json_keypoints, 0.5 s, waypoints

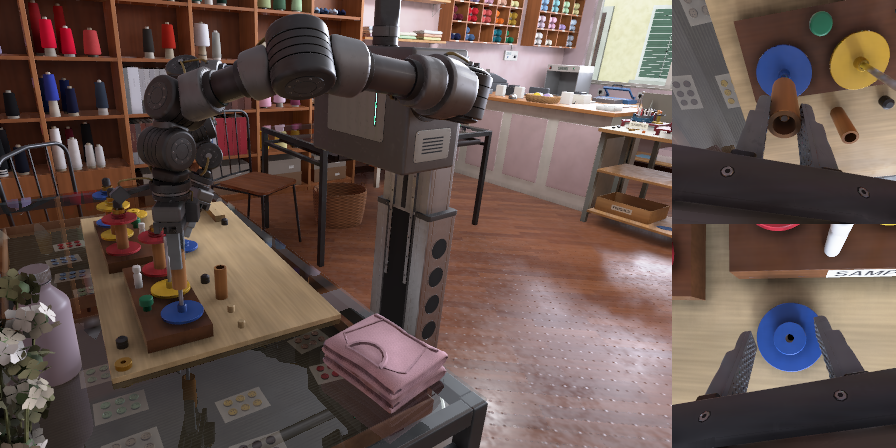R 483 -280 76, 46 6 -89, 12 -99 0, 56. L 610 83 166, -1 0 -100, -48 -88 0, 26. Base. Camera 855 878 548, -57 -74 -36, -80 60 4
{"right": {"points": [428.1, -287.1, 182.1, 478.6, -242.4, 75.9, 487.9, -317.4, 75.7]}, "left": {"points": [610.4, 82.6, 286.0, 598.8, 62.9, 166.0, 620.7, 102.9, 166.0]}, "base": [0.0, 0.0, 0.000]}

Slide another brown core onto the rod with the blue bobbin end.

{"right": {"points": [428.4, -288.2, 182.4, 478.9, -243.4, 76.2, 488.3, -318.5, 76.0]}, "left": {"points": [610.0, 82.5, 240.5, 604.9, 73.8, 120.5, 614.4, 91.5, 120.5]}, "base": [0.0, 0.0, -0.001]}
